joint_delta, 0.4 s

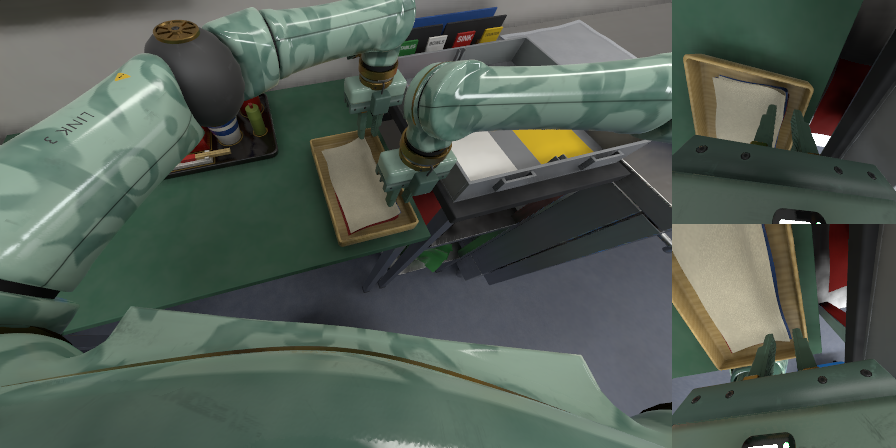R joints 105 31 -100 118 117 -97 95, 431 -95 58, 0 1 -100, 36 -93 -1, 25. L joints 100 -6 -94 45 123 -104 105, 609 -27 59, -1 0 -100, 37 -93 0, 22. Torso joints 228. Base. Head 6 64. Camera 177 6 440, 43 4 -90, 10 -100 0

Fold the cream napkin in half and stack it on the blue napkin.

R543501510507554484507505 L540521515537542453537525 B500500500 E500499
